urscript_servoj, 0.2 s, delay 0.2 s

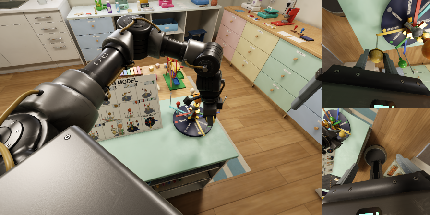R joints 156 9 -133 109 -41 52 -172, 441 -120 471, 0 0 -100, 0 -100 0, 110. L joints 95 23 -102 99 -65 0 100, 548 97 183, 11 -23 -97, 92 40 1, 42. Torso joints 748. Base. Head 36 48. Camera 114 46 682, 54 39 -74, 59 -81 0
servoj([2.7197, 0.1658, -2.3291, 1.9059, -0.7183, 0.9154, -3.0103]) # right
rq_move(0) # right
servoj([1.6594, 0.3936, -1.7758, 1.7302, -1.1344, -0.0042, 1.7480]) # left
rq_move(157) # left
set_torso([0.748])
set_base([0.000, 0.000, 0.0000])
set_head([0.6288, 0.8386])

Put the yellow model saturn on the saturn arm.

servoj([2.7205, 0.1662, -2.3286, 1.9068, -0.7183, 0.9154, -3.0097]) # right
servoj([1.6577, 0.3945, -1.7760, 1.7324, -1.1330, -0.0077, 1.7486]) # left
rq_move(127) # left
set_base([0.000, 0.000, 0.0001])
